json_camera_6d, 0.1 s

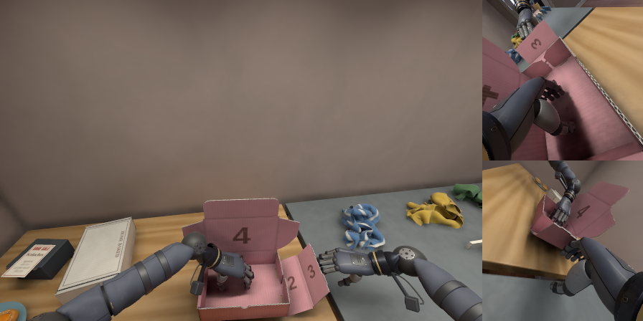R 283 375 613, -32 74 59, -91 -40 1, 62, tips 15 8 124, 21 85 125, 3 85 125, -12 86 122, -28 88 109. L -22 411 628, 3 87 50, -100 5 -3, 64, tips 15 -6 124, 21 -85 125, 3 -85 125, -13 -86 122, -28 -88 109. Base. Head -12 30. Camera 685, 0 -87 -49
{"right": {"position": [0.283, 0.375, 0.613], "rotation": [-0.244, 0.538, -0.807, -0.915, -0.404, 0.008], "gripper": 0.062, "thumb": [0.015, 0.008, 0.124], "index": [0.021, 0.085, 0.125], "middle": [0.003, 0.085, 0.125], "ring": [-0.012, 0.086, 0.122], "little": [-0.028, 0.088, 0.109]}, "left": {"position": [-0.022, 0.411, 0.628], "rotation": [0.054, 0.493, -0.868, -0.998, 0.050, -0.034], "gripper": 0.064, "thumb": [0.015, -0.006, 0.124], "index": [0.021, -0.085, 0.125], "middle": [0.003, -0.085, 0.125], "ring": [-0.013, -0.086, 0.122], "little": [-0.028, -0.088, 0.109]}, "base": [0.000, 0.000, 0.000], "head": [-0.207, 0.519]}

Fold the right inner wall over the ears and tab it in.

{"right": {"position": [0.259, 0.358, 0.609], "rotation": [-0.178, 0.566, -0.805, -0.894, -0.435, -0.108], "gripper": 0.062, "thumb": [0.014, 0.009, 0.124], "index": [0.020, 0.085, 0.125], "middle": [0.004, 0.085, 0.125], "ring": [-0.012, 0.086, 0.122], "little": [-0.028, 0.088, 0.109]}, "left": {"position": [-0.024, 0.420, 0.633], "rotation": [0.053, 0.489, -0.871, -0.998, 0.057, -0.028], "gripper": 0.061, "thumb": [0.015, -0.009, 0.124], "index": [0.021, -0.086, 0.125], "middle": [0.003, -0.085, 0.125], "ring": [-0.012, -0.086, 0.122], "little": [-0.028, -0.088, 0.109]}, "base": [0.000, 0.000, 0.000], "head": [-0.207, 0.519]}
